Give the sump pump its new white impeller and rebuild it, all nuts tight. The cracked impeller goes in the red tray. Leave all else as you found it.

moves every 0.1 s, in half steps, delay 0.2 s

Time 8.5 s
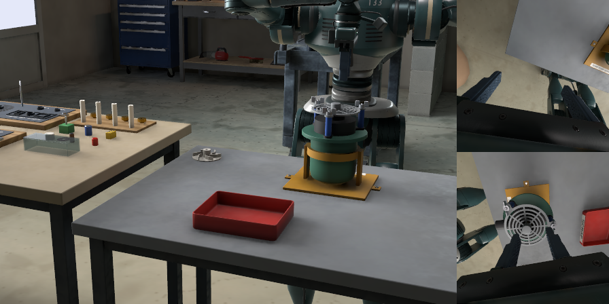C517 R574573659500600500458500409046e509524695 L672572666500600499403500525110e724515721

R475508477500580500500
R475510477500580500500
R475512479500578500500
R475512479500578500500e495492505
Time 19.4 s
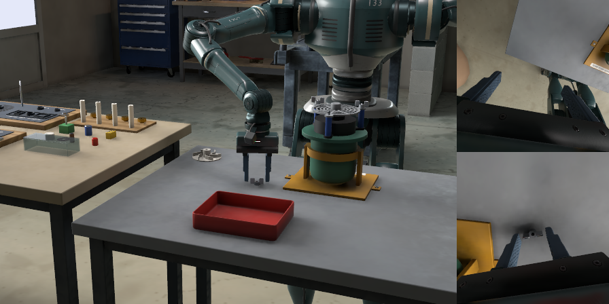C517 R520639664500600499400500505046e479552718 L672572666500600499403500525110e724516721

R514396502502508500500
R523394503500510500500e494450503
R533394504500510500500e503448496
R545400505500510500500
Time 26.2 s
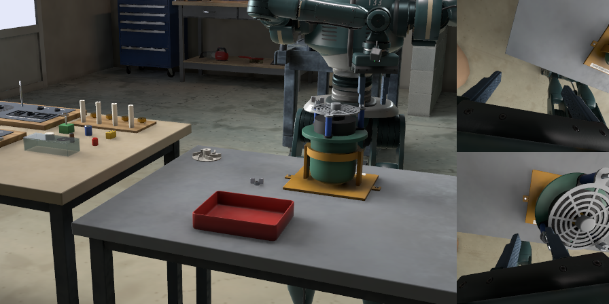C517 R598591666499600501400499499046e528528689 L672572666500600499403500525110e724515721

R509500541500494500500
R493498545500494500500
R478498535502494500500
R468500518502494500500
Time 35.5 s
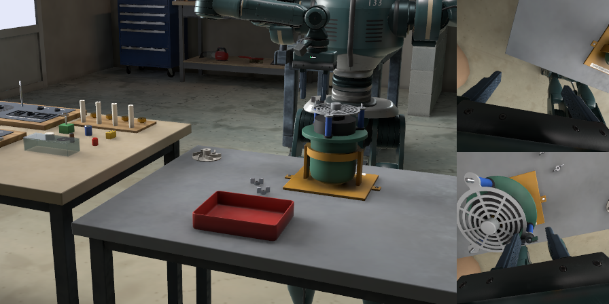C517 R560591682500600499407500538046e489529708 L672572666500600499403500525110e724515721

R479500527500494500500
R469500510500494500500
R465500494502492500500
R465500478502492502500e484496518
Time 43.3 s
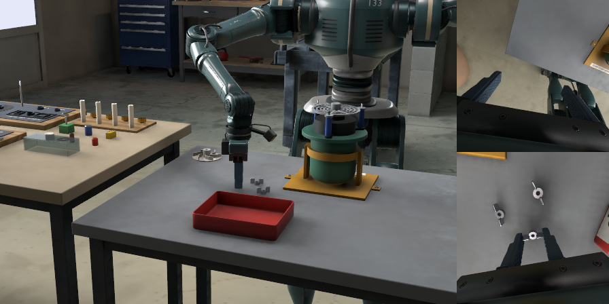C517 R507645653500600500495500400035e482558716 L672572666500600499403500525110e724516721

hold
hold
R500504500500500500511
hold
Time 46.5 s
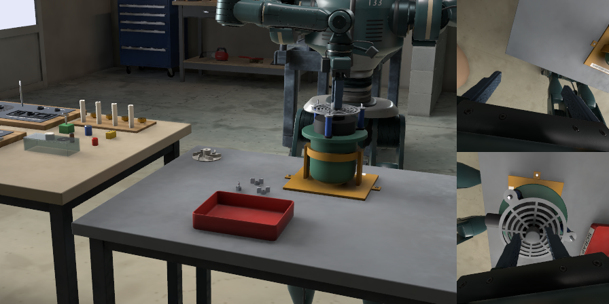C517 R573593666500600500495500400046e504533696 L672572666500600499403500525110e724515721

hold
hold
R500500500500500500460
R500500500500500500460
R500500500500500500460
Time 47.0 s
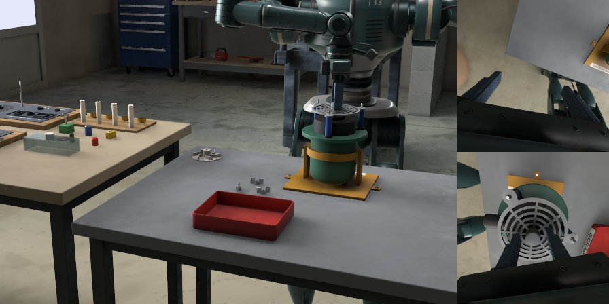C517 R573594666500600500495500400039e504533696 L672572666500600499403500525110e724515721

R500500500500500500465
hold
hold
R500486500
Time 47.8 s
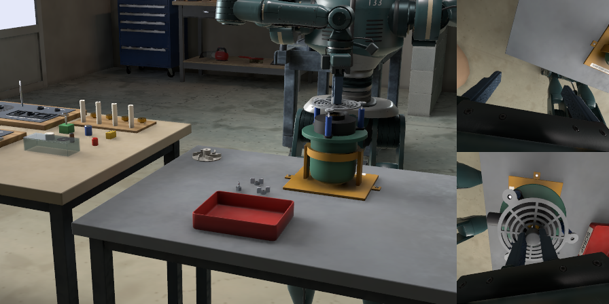C517 R572587666500600500495500400024e503530697 L673572666500600499403500525110e724515721

R407482499e438492550
R397504500e438504554
R395516501e439516558
R397524498e444520557
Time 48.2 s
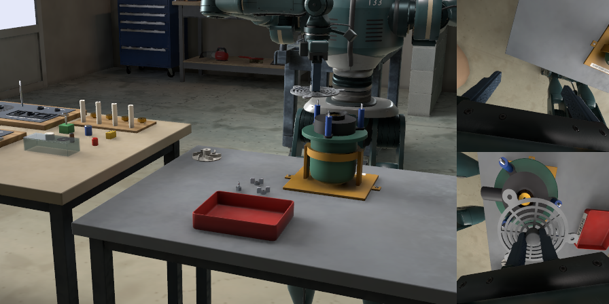C517 R552582666500600500495500400024e489528707 L672572666500600499403500525110e724515721

R399530498
R401534500
R401538500
R403542500
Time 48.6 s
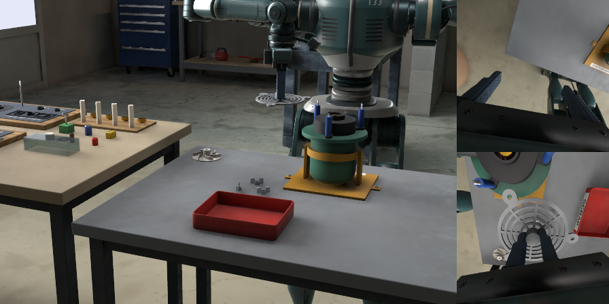C517 R530588665500600500495500400024e478533720 L672572666500600499403500525110e724515721

R405546499
R407550499
R411554499
R415560498500500500500
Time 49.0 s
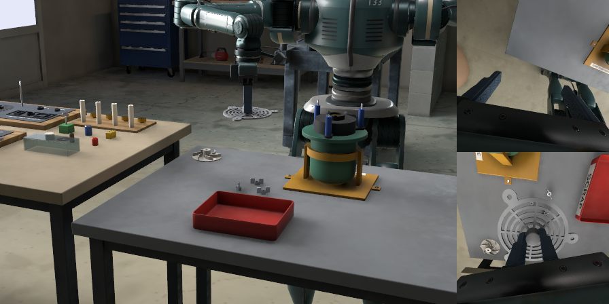C517 R506600664500600500495500400024e472539730 L672572666500600499403500525110e724515721

R417564498
R421570499e494518517
R427576499e498518504
R437582500
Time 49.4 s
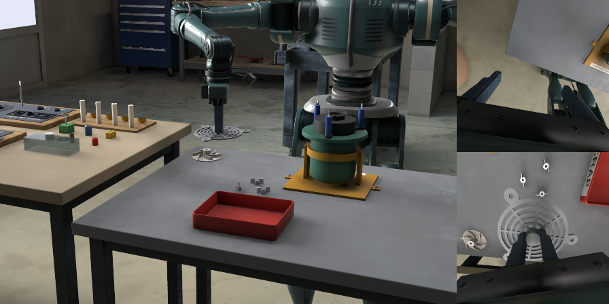C517 R490613663500600500495500400024e469544734 L672572666500600499403500525110e724515721

R447588498
R462588499
R476584501500500500500
R490568499
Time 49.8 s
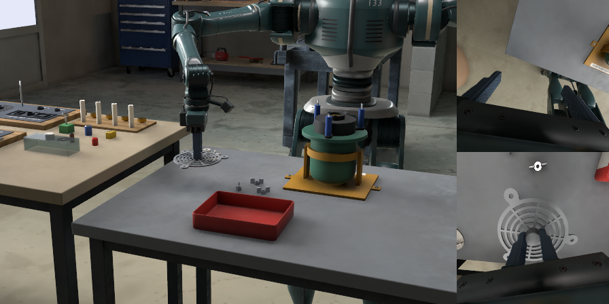C517 R478632663500600500495500400024e471550733 L672572666500600499403500525110e724516721

R498550500
R500532500
R500520500
R500512500
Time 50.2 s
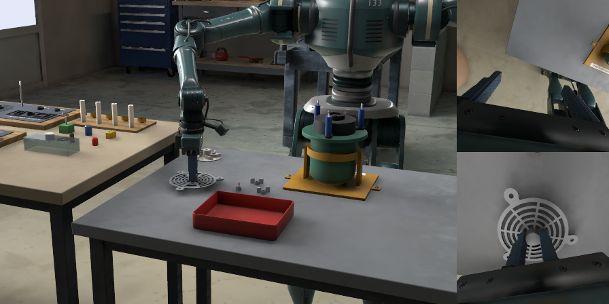C517 R476644663500600500495500400024e473556730 L672572666500600499403500525110e724516721

hold
hold
R500502500500500500522
hold
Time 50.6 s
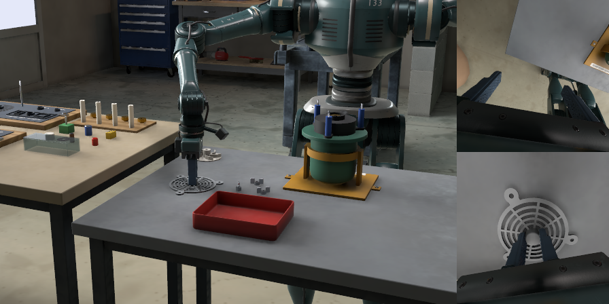C517 R476645663500600500495500400024e473556730 L672572666500600499403500525110e724516721

hold
hold
R502496500
R500480500
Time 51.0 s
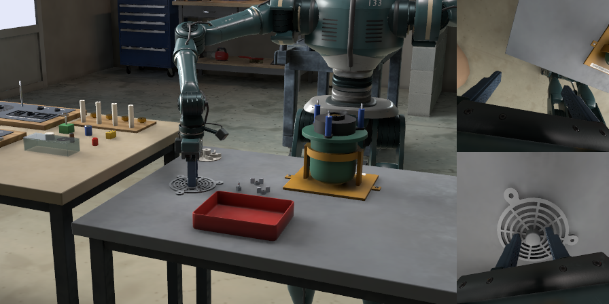C517 R476645663500600500495500400046e473557730 L672572666500600499403500525110e724516721

R500460500
R510438499
R524422497
R541418491
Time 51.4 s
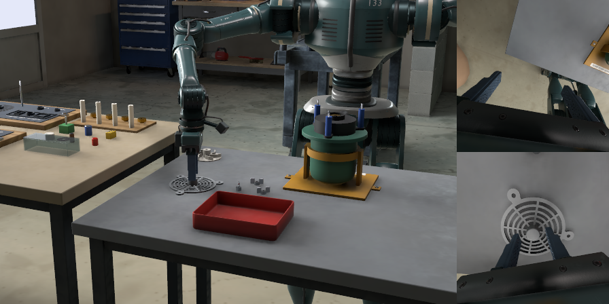C517 R477637663500600499495499400046e471553732 L672572666500600499403500525110e724516721

R557422489
R569428488e504468483
R577434487
R581442486
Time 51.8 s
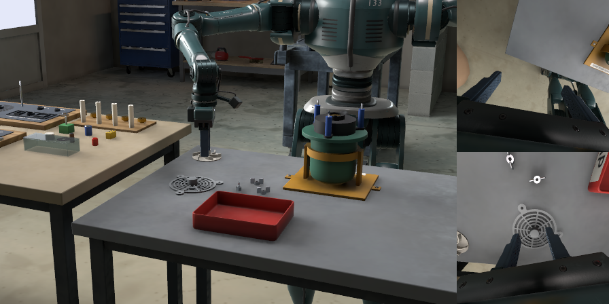C517 R489620661500600499495499400046e471546732 L672572666500600499403500525110e724516721

R583448484
R587450483
R589452483
R591456483
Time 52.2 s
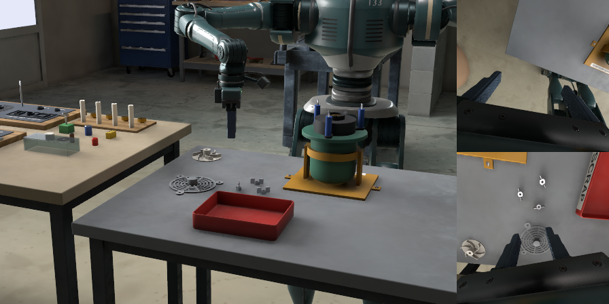C517 R510606658500600500495500400046e474542725 L672572666500600499403500525110e724516721

R593458483
R593462483e540474447
R593464483500500500500e544478446
R593468483e552484443
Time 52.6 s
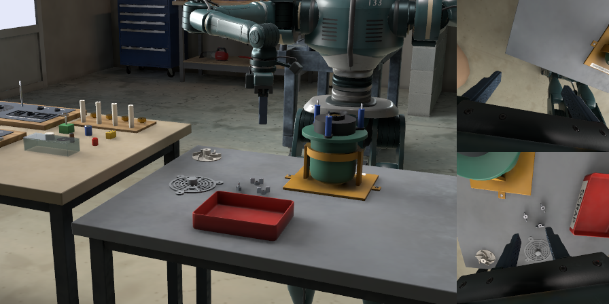C517 R528598655500600500495500400046e482538714 L672572666500600499403500525110e724516721

R595472483
R597474482
R595478483500500500500
R589488483
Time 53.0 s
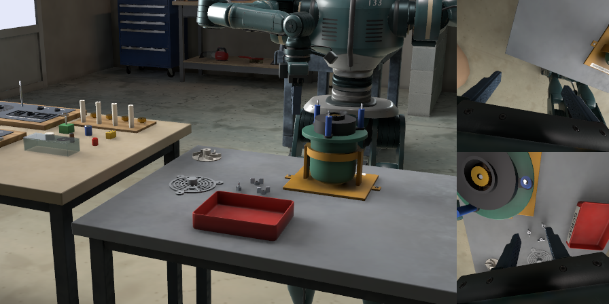C517 R552591651500600500495500400046e494534703 L672572666500600499403500525110e724516721

R577502485
R545524492
R514542498
R500540500
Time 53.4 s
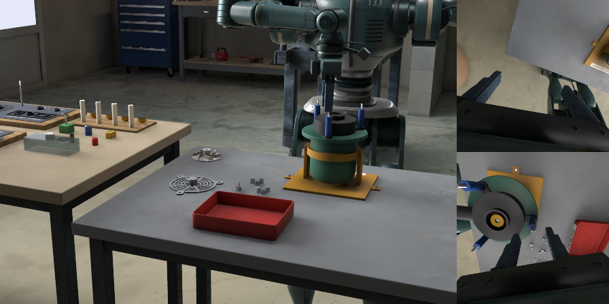C517 R566592649500600500495500400046e506535695 L673572666500600499403500525110e724516721

R498530500
R500520500
R500514500
hold
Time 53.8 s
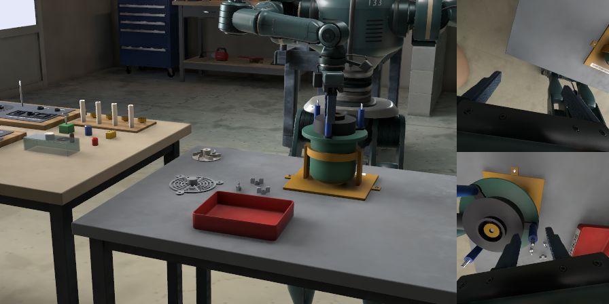C517 R566600649500600500495500400046e506538695 L672572666500600499403500525110e724516721

hold
hold
R500500500500500500460
R500500500500500500460
R500500500500500500460
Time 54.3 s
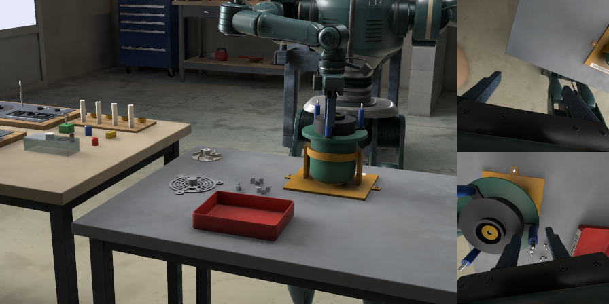C517 R566600649500600500495500400046e506539695 L672572666500600499403500525110e724516721

hold
hold
hold
hold
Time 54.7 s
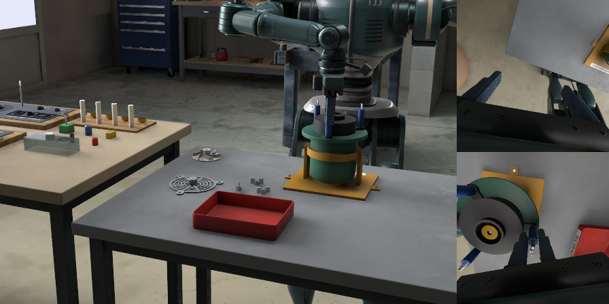C517 R566600649500600500495500400014e506539695 L672572666500600499403500525110e724516721

hold
R500490500
R500476500
R500460500
R498448500
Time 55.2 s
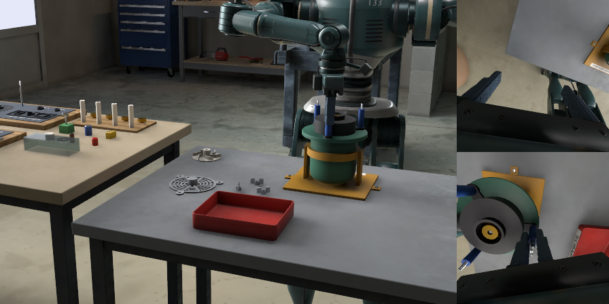C517 R566598649500600500495500400014e506537695 L672572666500600499403500525110e724516721

R498438500
R500432500
R485444510500508500500
R459470529500522500500
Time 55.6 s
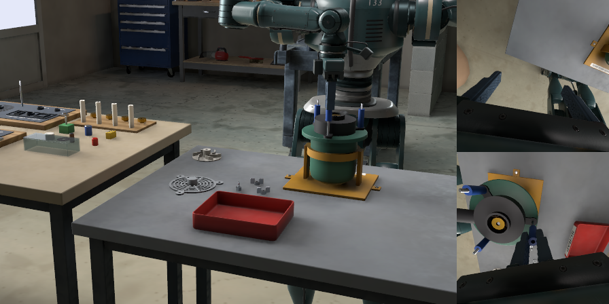C517 R565587649500600500495500400014e506531695 L672572666500600499403500525110e724516721

R441496543500534500500e441488541
R435516548500536500500
R435530548500536500500
R437540546502536500500
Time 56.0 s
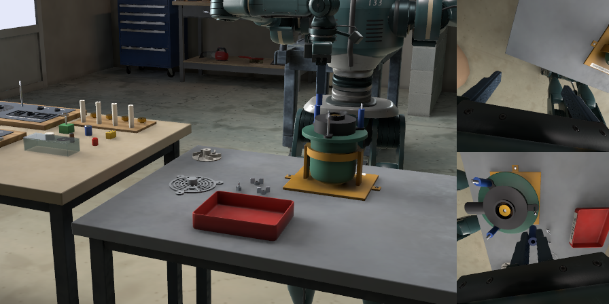C517 R556581656500600499477500403014e494529703 L672572666500600499403500525110e724515721

R439544546502536502500
R441550543500536502500
R445554541500536500500
R448558538500538500500
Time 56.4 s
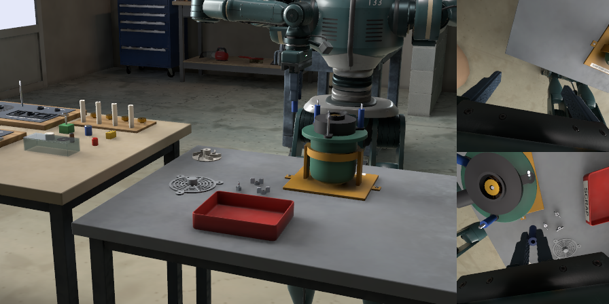C517 R542590666500600500451500413014e482534714 L672572666500600499403500525110e724515721

R452562536500538500500
R455566532500536500500
R461570529500536500500
R467574524500536500500e485522528
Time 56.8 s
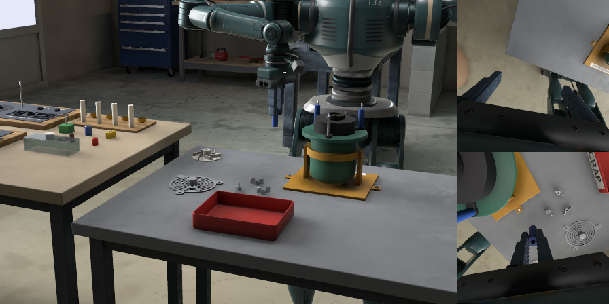C517 R530604673500600500428500430014e474540725 L672572666500600499403500525110e724515721

R474578519500536500500e490526521
R480580515500536500500e494532515
R485580512500534500500
R491572507500530500500
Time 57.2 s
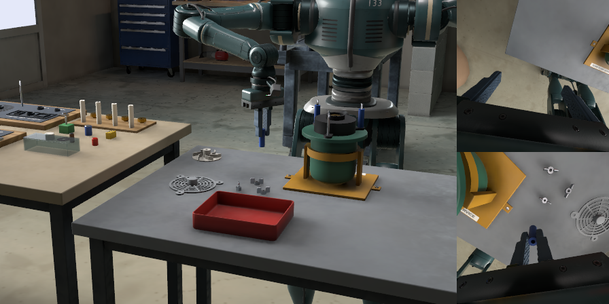C517 R523620678500600500412500453014e472546730 L672572666500600499403500525110e724516721

R496558502500522500500
R500546500
R500532500
R500520500
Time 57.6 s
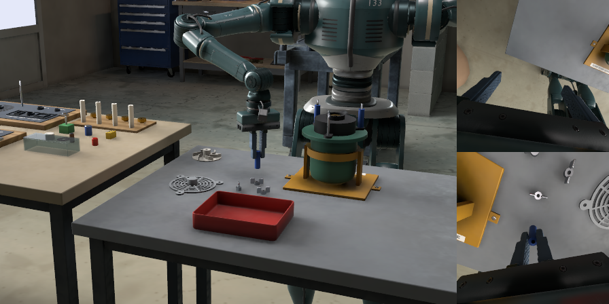C517 R521635679500600500404500471014e473553729 L672572666500600499403500525110e724516721

R500512500
hold
hold
R500500500500500500522
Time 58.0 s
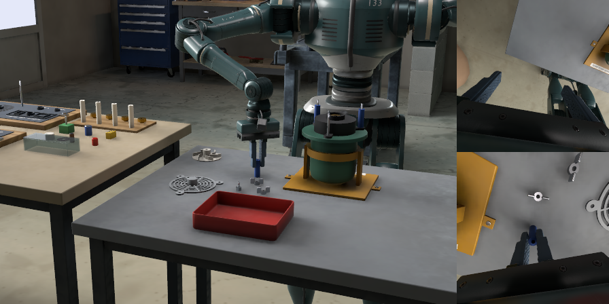C517 R521639679500600500404500471014e473554729 L672572666500600499403500525110e724516721

hold
hold
hold
hold
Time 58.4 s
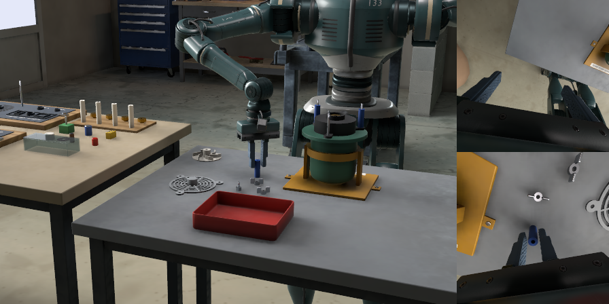C517 R521639679500600500404500471032e473554729 L672572666500600499403500525110e724516721

hold
R500498500
R500490500
R500480500
R500472500
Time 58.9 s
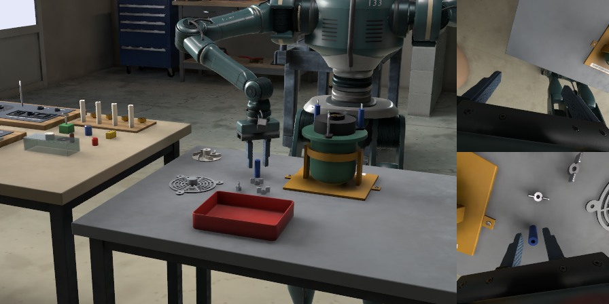C517 R521639679500600500404500471036e473554729 L672572666500600499403500525110e724516721

R500464500
R502444500
R506422499e493462507
R516408498
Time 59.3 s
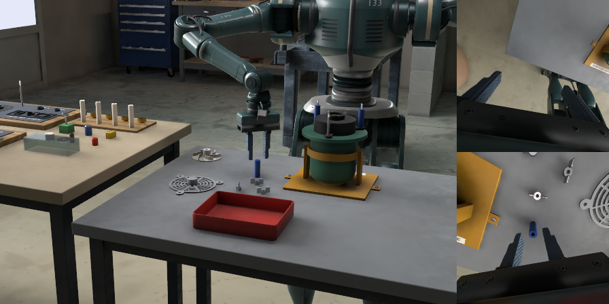C517 R521630679500600500404500471036e472550730 L672572666500600499403500525110e724516721

R526402495
R537404493
R547408492
R559416491
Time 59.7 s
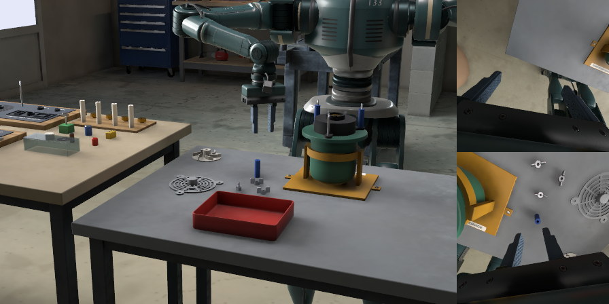C517 R527609679500600500404500471036e472542729 L672572666500600499403500525110e724516721

R571426489e534460446
R581436486
R589446483
R595458483500500500500
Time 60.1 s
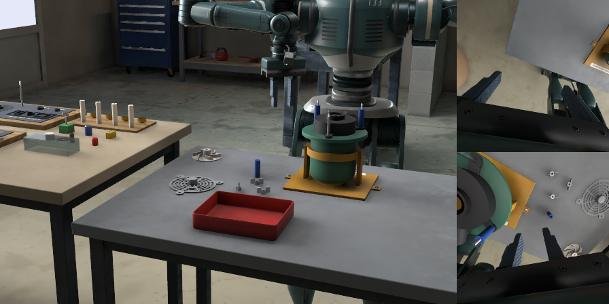C517 R542592677500600500404500471036e479533718 L672572666500600499403500525110e724515721

R597466484
R601478484
R605488483
R605500481
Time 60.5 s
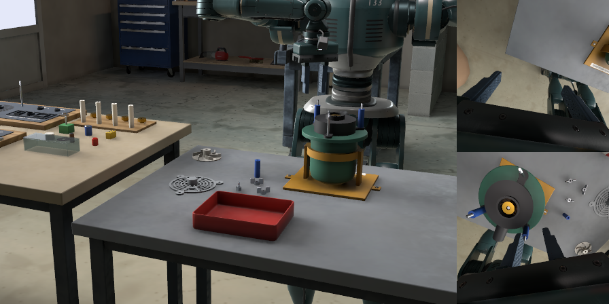C517 R567584674500600500404500471036e495529703 L672572666500600499403500525110e724515721

R601512482e587494451
R587530485
R567544490
R535552494
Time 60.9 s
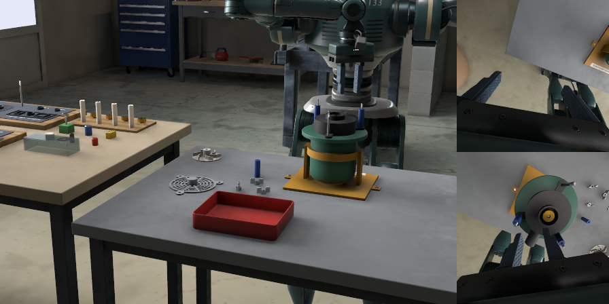C517 R586587671500600501404500471036e514528692 L673572666500600499403500525110e724516721

R510550499
R500540500
R498530500
R500518500
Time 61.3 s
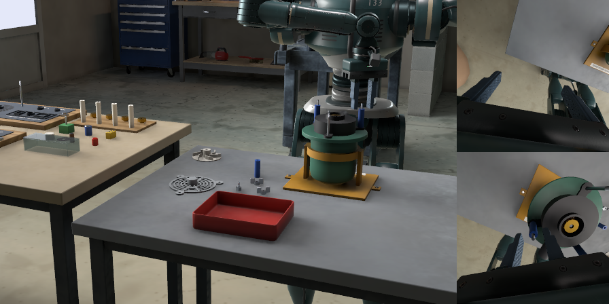C517 R591598670500600500404500471036e519534690 L672572666500600499403500525110e724516721

R500512500
hold
hold
hold
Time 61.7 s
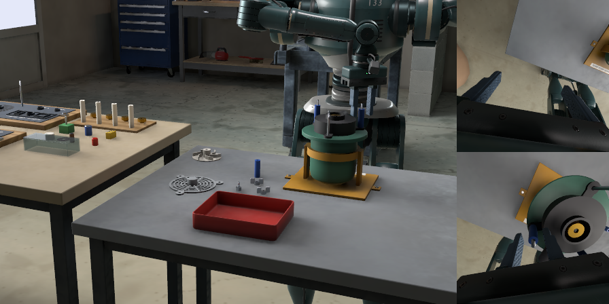C517 R591600670500600500404500471036e519535690 L672572666500600499403500525110e724516721

R500500500500500500464
hold
hold
hold
hold
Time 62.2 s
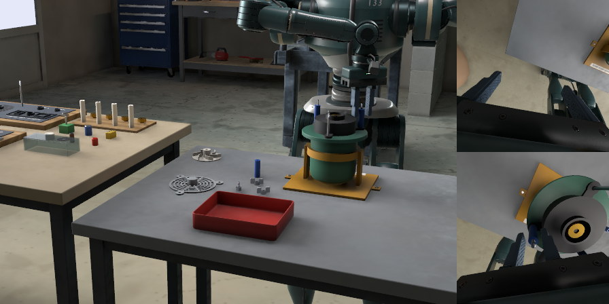C517 R591600670500600500404500471016e519535690 L672572666500600499403500525110e724516721

hold
R500492500
R500476500
R498460500
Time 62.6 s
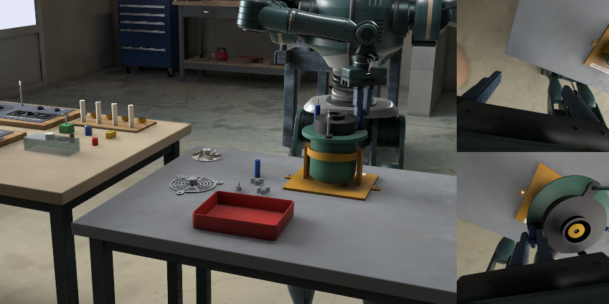C517 R591599670500600500404500471015e519535690 L672572666500600499403500525110e724516721

R498448500
R500438500
R500432500
R476442501500504502500
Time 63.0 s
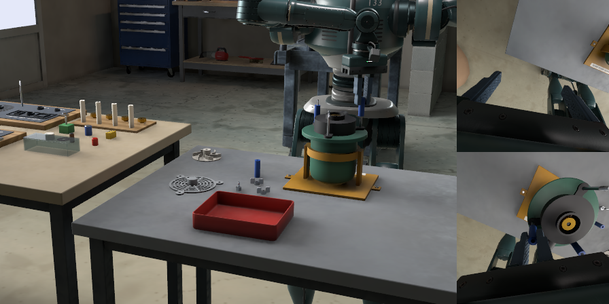C517 R591588670500600500404500471015e518529691 L672572666500600499403500525110e724516721

R434468504500510500500
R402494508500514500500
R392512509500516500500
R392524509500516500500
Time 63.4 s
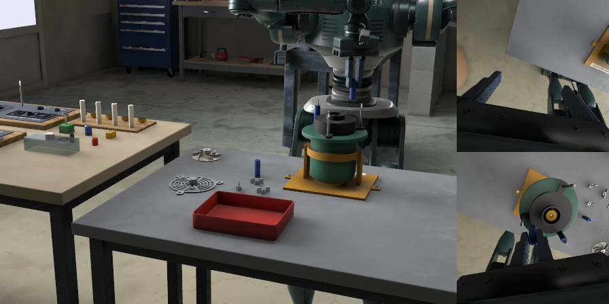C517 R578581671500600500403500477015e507526696 L672572666500600499403500525110e724516721

R394532509500514502500
R394538509502514502500
R396540509500516500500
R400544506500516500500
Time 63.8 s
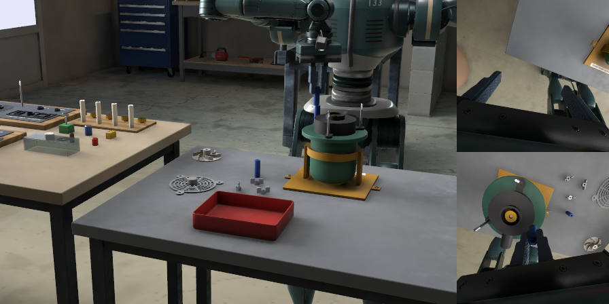C517 R551588672500600500401500490015e488531708 L672572666500600499403500525110e724516721

R402550508500516500500e449524565
R406556507500516500500e454522566
R410562507500516500500e467524556
R414570506500516502500
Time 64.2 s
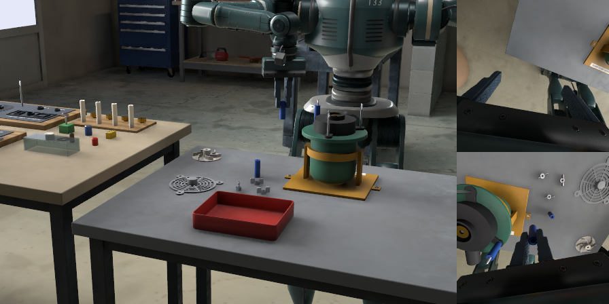C517 R532598673501600500400501501015e476536723 L672572666500600499403500525110e724515721

R420576506500516502500
R432584504500514500500
R442592503500516500500
R458594503498516500500
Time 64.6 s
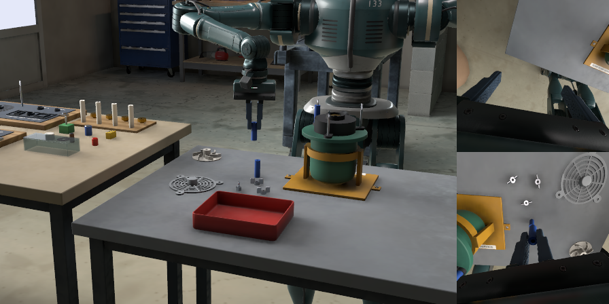C517 R513618674500600501401500514015e470543732 L672572666500600499403500525110e724516721

R476588501498512500500
R488572501500508500500
R498552500500504500500e507514489
R502534500
